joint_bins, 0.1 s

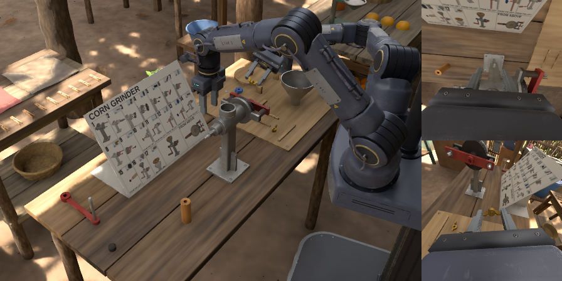R joints 68 82 81 92 138 -56 -92, 520 -189 985, 22 87 -43, 95 -9 31, 41. L joints -18 47 -6 72 -16 67 7, 567 106 1045, 0 0 -100, -25 -97 0, 43. Torso joints 597. Base. Camera 94 1148 1856, 32 -70 -64, -91 -41 -1

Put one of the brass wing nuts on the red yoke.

127 144 131 131 135 134 125 71 128 128 128 128 128 128 128 101 128 128 128 128
